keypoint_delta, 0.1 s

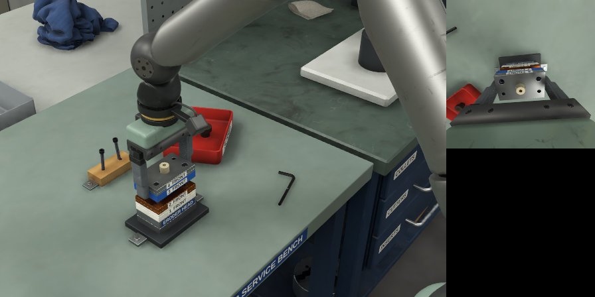R -99 644 832, 0 100 0, -65 0 -76, 92. Camera 741, 0 58 82, 100 0 0

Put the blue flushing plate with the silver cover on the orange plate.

R500503500489500487511500513
